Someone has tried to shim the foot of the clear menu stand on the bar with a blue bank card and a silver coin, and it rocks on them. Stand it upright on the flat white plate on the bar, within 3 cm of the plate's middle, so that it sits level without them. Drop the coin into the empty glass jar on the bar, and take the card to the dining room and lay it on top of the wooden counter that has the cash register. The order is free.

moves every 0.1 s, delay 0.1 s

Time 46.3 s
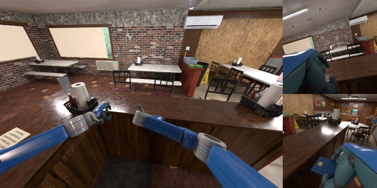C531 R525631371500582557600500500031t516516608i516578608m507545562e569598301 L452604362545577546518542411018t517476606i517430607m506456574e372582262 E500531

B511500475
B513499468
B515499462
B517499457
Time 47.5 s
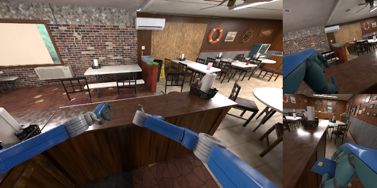C532 R526631371500582557600500500031t516516608i516578608m507545562e571598301 L453605362545577546519542411018t517476606i517430607m506456574e374582262 E500531

B532497419
B534497416
B535497414
B534497414
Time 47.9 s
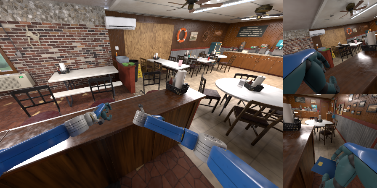C531 R526631371500582558600500500031t516516608i516578608m507545562e571598301 L453604362545577546518542411018t517476606i517430607m506456574e374582262 E500531

B534497413
B534497414
B534497415
B534497415
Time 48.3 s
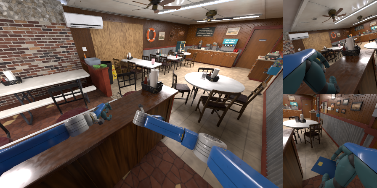C532 R526632371500582557600500500031t516516608i516578608m507545562e574598299 L453605362545577545518542411018t517476606i517430607m506456574e376582267 E500531

B533497417
B532497419
B531497422
B530497426
